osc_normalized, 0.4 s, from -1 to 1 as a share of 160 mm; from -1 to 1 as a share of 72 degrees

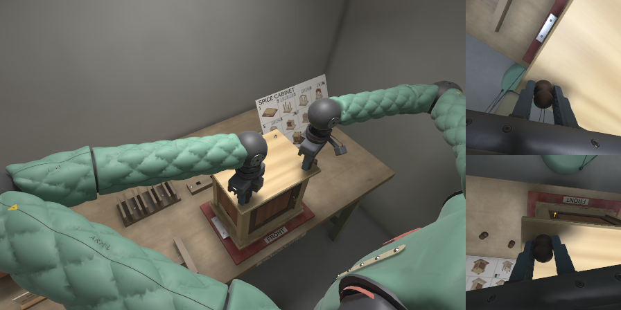R 498 -167 308, 0 0 -100, -34 94 0, 27. L 496 83 307, 0 1 -100, 35 -94 0, 27. Base. Camera 128 362 998, 57 -36 -74, -53 -85 1

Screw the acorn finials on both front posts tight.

[0.000, 0.001, -0.003, -0.001, 0.001, -0.657, 1.00, 0.001, -0.001, -0.002, -0.001, 0.000, -0.658, 1.00, 0.000, 0.000, 0.000]
